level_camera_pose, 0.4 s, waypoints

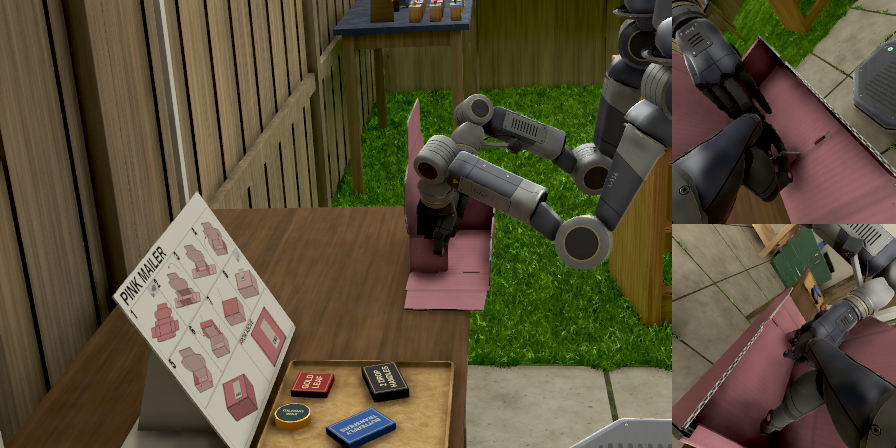R 187 761 1968, -30 95 2, -14 -2 -99, 96, tips 15 -12 123, 21 101 126, 4 106 125, -12 107 121, -28 103 103. L 150 781 1832, -15 98 -16, -20 -18 -96, 0, tips 16 -36 106, 20 -51 106, 6 -47 63, -10 -43 56, -22 -42 51. Base. Camera 1595, -2 36 93, 100 7 0
R547690742470595502486498401096t500500500i500500500m500500500r500500500l500500500 L538695708485598484480482404000t500500500i500500500m500500500r500500500l500500500 B500500500

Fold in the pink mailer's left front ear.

R546693741470595502486498401096i500504498m500499500l500502499 L538696708485598485480482404000t503477485i504515487m500502501
